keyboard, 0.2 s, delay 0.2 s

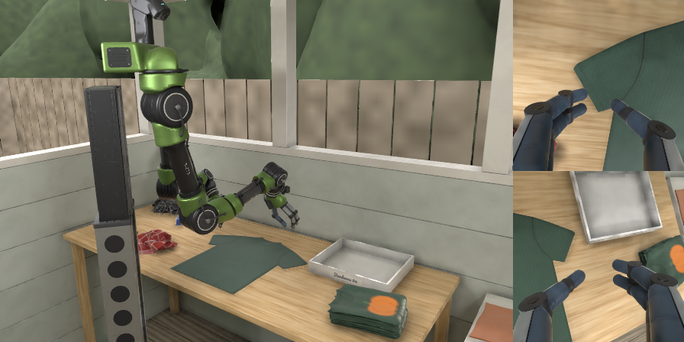R 115 623 1589, 46 89 6, 65 -29 -70, 37, tips 0 -27 145, 12 27 146, -12 27 146. L -218 772 1985, 0 100 0, 80 0 -61, 31, tips 0 25 145, 12 -23 147, -12 -23 147. Base. Camera 1659, -1 25 97, 100 2 0

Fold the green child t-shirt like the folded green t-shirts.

R> a36 f16 w24 q1 j2 x12 thumb 0 -1 1 index 0 1 0 middle 0 1 0 L> f3 w1
